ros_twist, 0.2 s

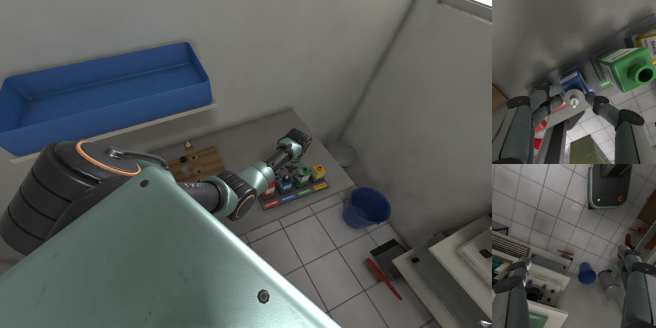R 375 -404 368, 0 0 -100, 0 100 0, 126, tips 0 -75 146, 12 74 147, -12 74 147. L 572 208 114, 0 0 -100, 48 -88 0, 33, tips 0 26 145, 12 -25 147, -12 -24 147. Base. Head 40 55. Camera 109 45 875, 44 37 -82, 64 -77 0

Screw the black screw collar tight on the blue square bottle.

right_twist: {linear: {x: 0.000, y: 0.000, z: 0.000}, angular: {x: 0.00, y: 0.00, z: 0.00}}
right_gripper: {position: 0.126}
right_thumb: {thumb_x: 0.000, thumb_y: 0.000, thumb_z: 0.000}
right_index: {index_x: 0.000, index_y: 0.000, index_z: 0.000}
right_middle: {middle_x: 0.000, middle_y: 0.000, middle_z: 0.000}
left_twist: {linear: {x: 0.002, y: -0.002, z: 0.000}, angular: {x: -0.03, y: -0.02, z: 1.87}}
left_gripper: {position: 0.033}
left_thumb: {thumb_x: 0.000, thumb_y: 0.000, thumb_z: 0.000}
left_index: {index_x: 0.000, index_y: 0.000, index_z: 0.000}
left_middle: {middle_x: 0.000, middle_y: 0.000, middle_z: 0.000}
cmd_vel: {linear: {x: 0.000, y: 0.000}, angular: {z: 0.00}}
head: {pan: 0.00, tilt: 0.00}
